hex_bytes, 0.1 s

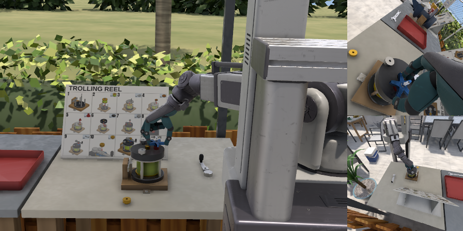R -43 471 1255, 1 100 1, -100 1 10, 43, tips 15 15 122, 23 72 123, 7 75 122, -8 29 72, -16 30 63. Base. Camera 621, 1 29 96, 100 -3 0

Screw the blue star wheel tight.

8037FD7FD813809A66B108007BC80F80E82680D80182680E8017FC7F2800800800800800800
